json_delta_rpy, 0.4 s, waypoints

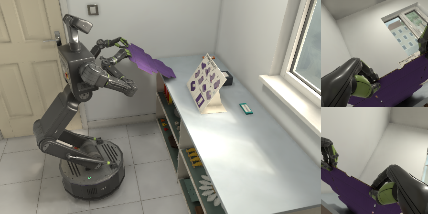R 449 168 1003, 84 27 -47, 48 2 88, 0, tips 15 41 124, 17 53 124, 4 51 124, -12 49 121, -28 51 109. L 506 332 1004, 67 -56 -49, -43 24 -87, 0, tips 17 -39 124, 23 -52 126, 4 -51 124, -12 -49 122, -28 -49 109. Base. Camera -343 -1708 1905, 41 71 -56, 87 -49 1

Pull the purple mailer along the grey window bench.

{"right": {"position": {"x": -3.0, "y": -3.1, "z": 1.4}, "rotation": {"roll": 0.4, "pitch": 0.3, "yaw": 0.0}, "grip": 0.01, "thumb": {"thumb_x": -1.9, "thumb_y": 23.0, "thumb_z": -11.0}, "index": {"index_x": 2.2, "index_y": -16.1, "index_z": -7.1}, "middle": {"middle_x": 0.8, "middle_y": -6.0, "middle_z": -3.0}, "ring": {"ring_x": 0.4, "ring_y": -1.7, "ring_z": -0.9}, "little": {"little_x": 0.2, "little_y": -0.4, "little_z": 0.0}}, "left": {"position": {"x": -2.5, "y": -2.5, "z": 2.2}, "rotation": {"roll": 0.1, "pitch": -0.1, "yaw": 0.0}, "thumb": {"thumb_x": 0.0, "thumb_y": -25.0, "thumb_z": -12.0}, "index": {"index_x": -4.0, "index_y": 20.0, "index_z": -9.0}, "middle": {"middle_x": 1.0, "middle_y": 4.0, "middle_z": -2.0}, "ring": {"ring_x": 0.7, "ring_y": 4.9, "ring_z": -2.3}, "little": {"little_x": 0.1, "little_y": 0.0, "little_z": 0.0}}, "base": {"forward": -11.6, "left": -40.3, "turn_left": 0.0}}
